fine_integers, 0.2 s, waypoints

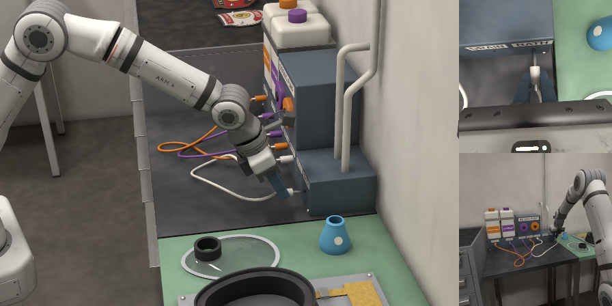R 657 -302 855, 42 -14 -90, -30 -95 0, 14. Base. Camera 9 -1464 1677, 37 80 -48, 90 -44 -4
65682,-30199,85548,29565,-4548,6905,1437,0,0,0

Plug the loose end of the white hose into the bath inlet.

66738,-30576,85628,29558,-4536,6924,0,-8,0,0
